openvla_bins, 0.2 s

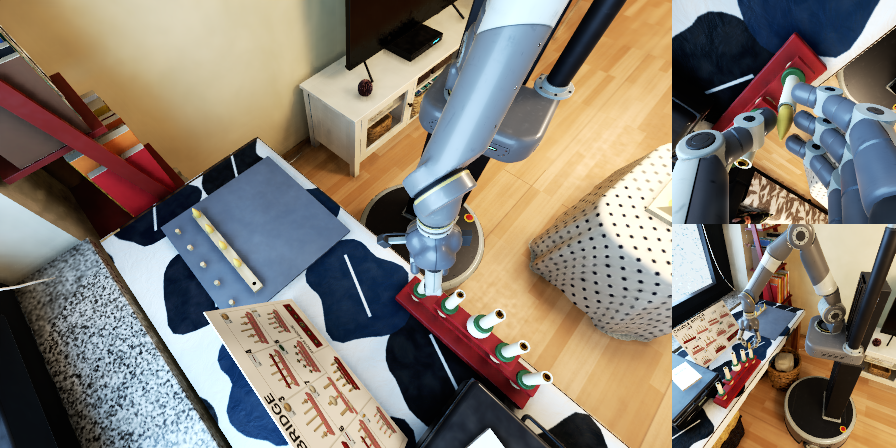R 204 109 674, 19 61 77, 11 -79 60, 16, tips 0 -19 176, 30 15 177, 0 20 179, -30 13 177. Base. Camera 831, -4 -50 -87

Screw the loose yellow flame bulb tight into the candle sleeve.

129 128 128 112 75 62 39 128 126 128 128 130 128 128 130 128 128 130 128 128 128 128
